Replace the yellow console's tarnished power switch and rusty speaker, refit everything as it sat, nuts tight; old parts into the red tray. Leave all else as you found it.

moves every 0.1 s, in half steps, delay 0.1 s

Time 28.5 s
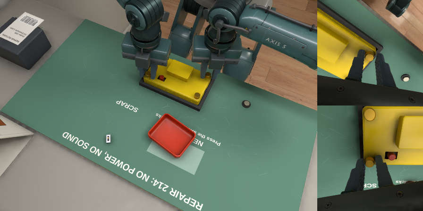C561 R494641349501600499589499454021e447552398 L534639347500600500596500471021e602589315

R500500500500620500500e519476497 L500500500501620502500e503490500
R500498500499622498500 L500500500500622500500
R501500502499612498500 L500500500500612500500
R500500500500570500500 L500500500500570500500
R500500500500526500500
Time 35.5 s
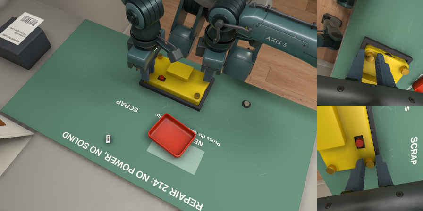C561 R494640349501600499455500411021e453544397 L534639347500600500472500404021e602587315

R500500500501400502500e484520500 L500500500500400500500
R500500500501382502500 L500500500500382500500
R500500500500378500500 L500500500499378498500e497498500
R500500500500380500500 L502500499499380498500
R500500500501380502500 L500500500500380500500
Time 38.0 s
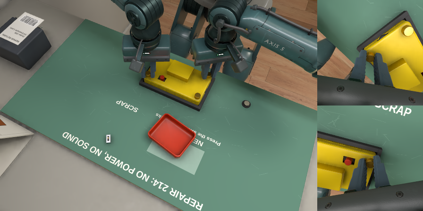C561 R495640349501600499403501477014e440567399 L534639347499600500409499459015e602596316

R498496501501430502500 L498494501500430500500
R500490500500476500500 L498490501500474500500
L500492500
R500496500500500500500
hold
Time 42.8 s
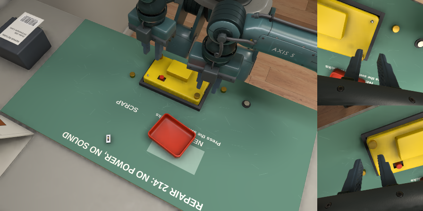C561 R498635363501600499570499428028e445546405 L530634333500600500583500445028e603588315

R519498510500606500500e523472493 L482498492500606500500
R516498510502602499500e526472493 L482498492498600501500
R515500508500594497500 L485498492500592500500
R512498505499572498500 L489498494500572500500
R508500503500546500500 L493500498500546500500
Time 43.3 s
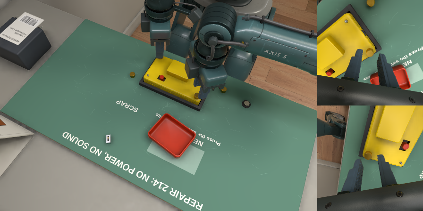C561 R503634365501600499490499401028e451539404 L526633331500600500512500401028e599587315

R504500502500524500500 L496500498500522500500
R501500502
hold
hold
R500510500502510499500 L500512500501506502500
R498522501502520499494 L500522500501514502494
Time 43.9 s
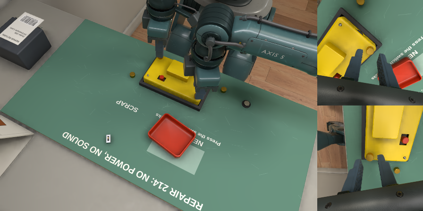C561 R503634365501600499479499402028e452538403 L525633331500600500502500400028e598587315

R498524501500518500500 L500524500500512500500
R498522501500512500500 L500520500498508501500
R498518501 L500518500
R500514500 L500516500
R500508500
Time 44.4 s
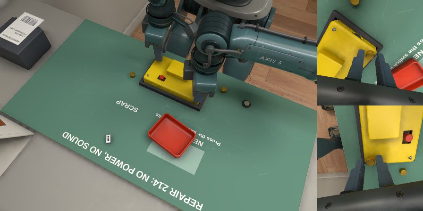C561 R503640366501600500467500406022e453540400 L525639331499600500494500400022e599590315

L500502500
hold
hold
R500500500500450500478 L500500500500450500478
R500500500500400500500 L500500500502400499500
R500500500500382503500 L500500500502382499500e500502500
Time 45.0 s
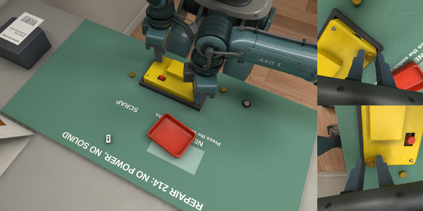C561 R503641366501600500492500400017e451542400 L525640331499600500519500402016e599592315

R500500500500380503500 L500500500500380500500
R500500500500380500500e486520502 L500500500499378498500
R500500500500378500500 L500500500499378498500
R500500500500380500500 L500500500500380500500
R500500500500380500500 L500500500500380500500
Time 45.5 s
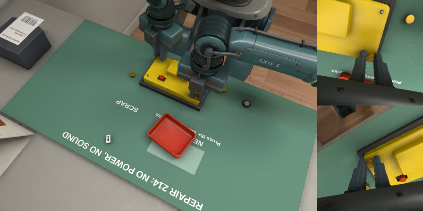C561 R503641366501600500580499439014e448547401 L525640331500600500593500463015e599593315

R500500500498378501500e490516501 L500500500500378500500
R500500500498378501500 L500500500500378500500
R500500500501380502500 L500500500500380500500e500500500
R500500500501378502500 L500500500500378500500
R500500500500380500500 L500500500500380500500
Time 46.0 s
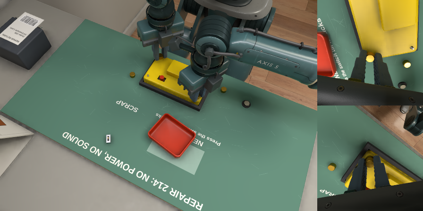C561 R503641366501600500583499555014e444553401 L525640331499600500565500576015e599595316

R500500500500380500500e493512501 L500500500500380500500
R500500500500380500500 L500500500500378500500
R500500500500380500500 L500500500500380500500
R500500500500380500500e496512501 L500500500500380500500
R500500500498378501500 L500500500500378500500
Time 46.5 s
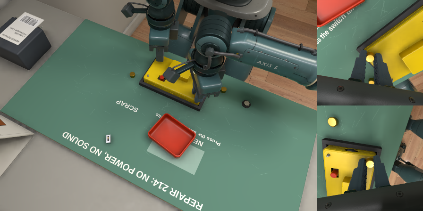C561 R503641365501600500487500599014e442557401 L525640331499600500461500592015e599598317

R500500500498378501500 L500500500500378500500e496504501
R500500500501380502500 L498500501502380499500e502482496
R500500500501378502500 L498500501502380499500
R500500500501380502500 L500500500500380500500
R500500500500380500500e496510501 L500500500500378500500
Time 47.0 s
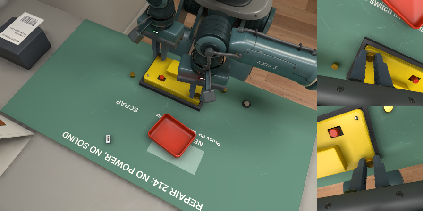C561 R503641365501600500405501531014e440561401 L525640331499600500400499504015e598598317

R500500500500380500500 L500500500500380500500
R500500500498378501500e499506498 L500500500500380500500e496508501
R500500500500388503500 L500500500500388500500
R500500500501428502500 L500500500500428500500
R500500500500474500500 L500500500500474500500
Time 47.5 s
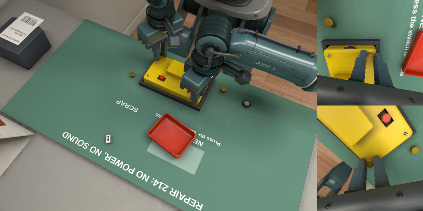C561 R503641365501600500426501433014e440563401 L525640331499600500447500415015e598601317

hold
hold
R500500500500550500510 L500500500500550500510
R500500500500598500507e503490500 L500500500500600500506
R500500500500618500500 L500500500500620500500
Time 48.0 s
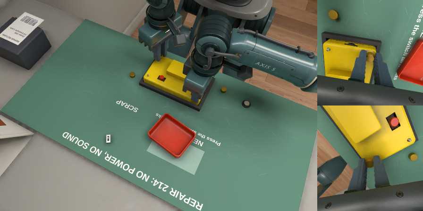C561 R503641365501600500415501448021e440562401 L525640331499600500432499427021e598600317

R500500500499618498500e504484502 L500500500500620500500
R500500500499618498500 L500500500500620500500
R500500500500618500500 L500500500500620500500e502480496
R500500500500618500500 L500500500500620500500
R500500500499618498500 L500500500500620500500
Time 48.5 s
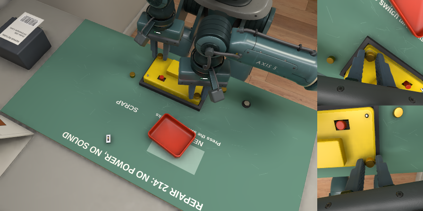C561 R503641365500600500415500553021e441559401 L525640331499600500405499530021e599596316

R500500500499616498500e506486500 L500500500500620500500
R500500500500618497500 L500500500500620500500
R500500500500618497500 L500500500500620500500
R500500500500620500500e509484498 L500500500500620500500
R500500500500618500500 L500500500500620500500
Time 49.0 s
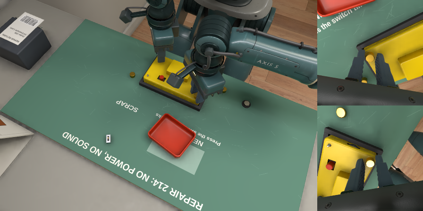C561 R503641365501600500507500600021e443556401 L525640331499600500484500599021e599594316

R500500500500618500500 L502498499500622500500
R498500501499620498500e506486500 L500500500500622500500e502486496
R500500500500620500500 L500500500500620500500
R503500500500618500500e511480498 L500500500500620500500
R500500500499618498500 L500500500500620500500
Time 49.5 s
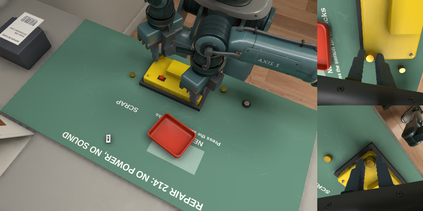C561 R503641366501600500588499548021e444553401 L525639331500600500575500566021e599592315

R500500500499618498500e511478501 L500500500500620500500
R500500500502616499500 L500500500500620500500
R500500500502618499500 L500500500500620500500
R500500500500620500500e514480498 L500500500501620502500
R500500500500618500500 L500500500501620502500
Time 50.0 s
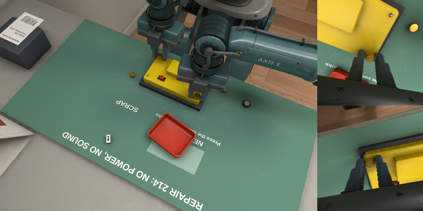C561 R503641366501600500576499435021e448547400 L525640331500600500587500451021e599590315

R500500500500610500500e518474500 L502500499500612500500
R500500500500568500500 L500500500500570500500
R500500500500526500500 L498500501500526500500
hold
L500500500
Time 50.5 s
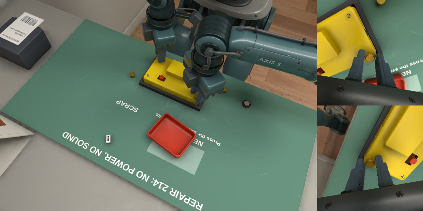C561 R503641365501600500521500402021e451543400 L525640331500600500540500408021e599590315

R500500500500490500479 L500500500500492500479
R500498500500448500500 L500500500500450500500e504496499
R500498500500406500500 L500500500500404500500
R500500500500386500500 L500500500500384500500
R500500500498380501500 L500500500500380500500
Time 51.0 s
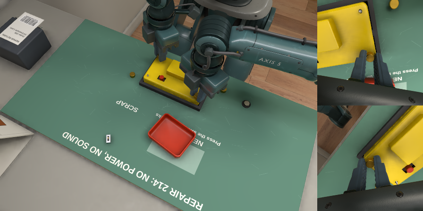C561 R503641365501600500563499423015e448547401 L525639331499600500577501436015e599590315

R500500500498378501500 L500500500500380500500
R500500500500378500500e490516501 L500500500500380500500e500502500
R500500500501378502500 L500500500500378500500
R500500500500380503500 L500500500500380500500
R500500500500380500500 L500500500500380500500
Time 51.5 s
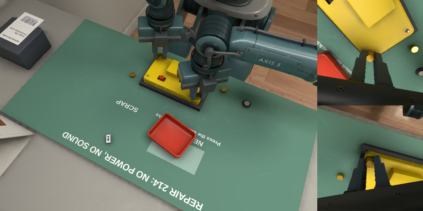C561 R503641365501600500597499524015e444552401 L525639331499600500591501542015e599592315

R500500500500378500500e493514501 L500500500500378500500
R500500500500380500500 L500500500500378500500
R500500500498380501500 L500500500500378500500e496502501
R500500500498380501500 L500500500500380500500
R500500500500378503500 L500500500500380500500
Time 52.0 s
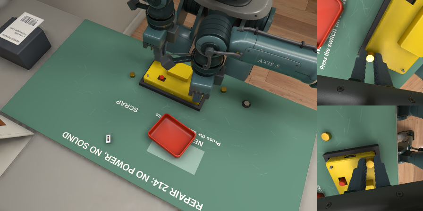C561 R503641365501600500521500598015e442557401 L525639331499600500502500600015e599594316

R500500500500378503500e499508498 L500500500502380499500
R500500500500380500500 L500500500500380500500
R500500500500380500500 L500500500500378500500e498506501
R500500500501380502500 L500500500500380500500
R500500500501380502500 L500500500500380500500
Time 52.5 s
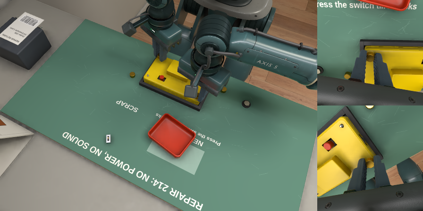C561 R503641365501600500421501561015e441560401 L525639331500600500411500545015e598597316

R500500500501380502500e497506500 L500500500500378500500
R500500500500380500500 L500500500500378500500
R500500500500380503500 L500500500500380500500e498504501
R500500500500378503500 L500500500500380500500
R500500500500388500500 L500500500500388500500
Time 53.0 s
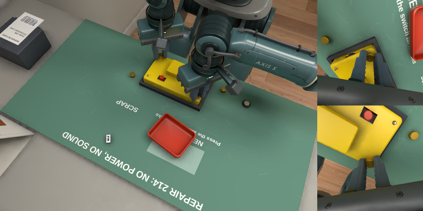C561 R503641365501600500411501455015e440563401 L525639331499600500421500439015e598599317

R500500500500428500500e500500500 L500500500500428500500
hold
hold
L500500500500500500500
R500500500500508500510 L500500500500508500510
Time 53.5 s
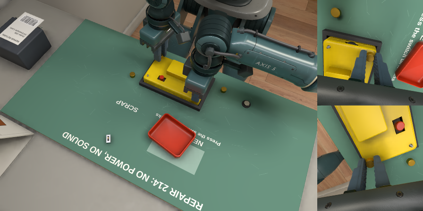C561 R503641365501600500438501422015e440563401 L525639331499600500453500412015e598601317

R500500500500550500506 L500500500500550500506
R500500500500594500500 L500500500500594500500
R500500500500616500500e504490499 L500500500500616500500
R500500500500620500500 L500500500500620500500
R500498500499622498500 L500500500500622500500
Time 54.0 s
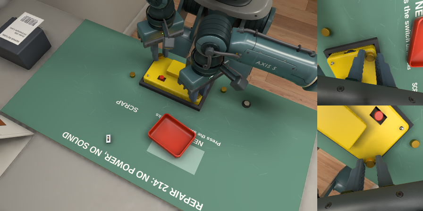C561 R503641365501600500402501479021e440561401 L525639331499600500408499461021e598599317

R500500500499622498500e503488500 L500500500500622500500e502484496
R500500500500620500500 L500500500500620500500
R500500500500620500500e506488498 L500500500500622500500
R500500500500620497500 L500500500500620500500
R500500500500622497500e504486502 L500498500500620500500
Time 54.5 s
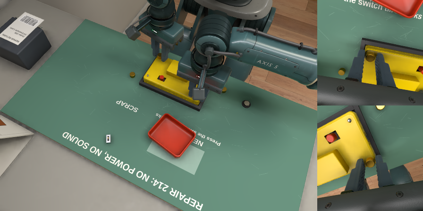C561 R503641365500600500439500579021e441559401 L525639331499600500425500567021e599595316

R500500500500622500500 L500500500500622500500
R500500500500620500500 L500500500500620500500
R500500500499622498500e507482502 L500500500500622500500
R500500500499622498500 L499500498500622500500
R501498502500620500500 L500500500500622500500e503486497
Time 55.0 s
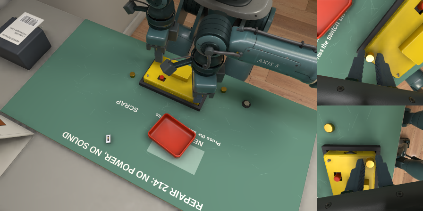C561 R503641365501600499546500589021e443554401 L525639331499600500528500596021e599594316

R500500500500618500500 L500500500500618500500
R500500500500620500500e511480498 L500500500500620500500
R500500500499620498500 L500500500500620500500
R500498500499622498500 L500500500500622500500
R500500500502622499500e510482499 L500500500500622500500
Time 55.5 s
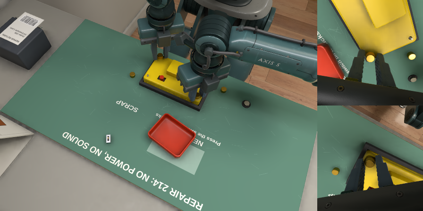C561 R503641365501600499600499498021e446550401 L525639331499600500599501517021e599591315

R500500500502620499500 L500500500500620500500
R502500499500620500500 L502500499500620500500
R500500500500622500500e517476498 L500500500500622500500
R500500500499612498500 L500500500501612502500
R498500501500572500500 L500500500501572502500
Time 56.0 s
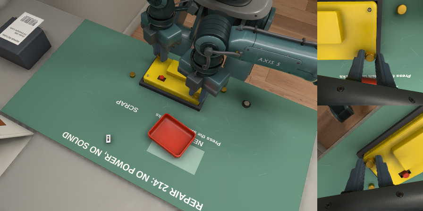C561 R503641365501600500552499414021e449546400 L525639331500600500567500426021e599590315

L500500500500526500500
R500500500500504500500
hold
hold
R500500500500450500479 L500500500500450500479e504496499
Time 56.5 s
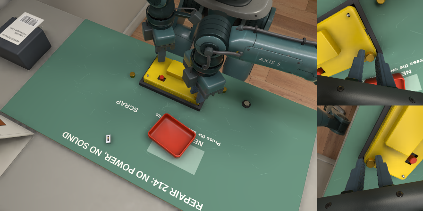C561 R503641366501600500522500402021e450544400 L525639331500600500540500408021e599590315

R500500500500400500500 L500500500500400500500
R500500500501382502500 L500500500500382500500
R500500500501378502500e487520501 L500500500500378500500
R500500500500380500500 L500500500500380500500
R500500500500378500500 L500500500500378500500e496502501
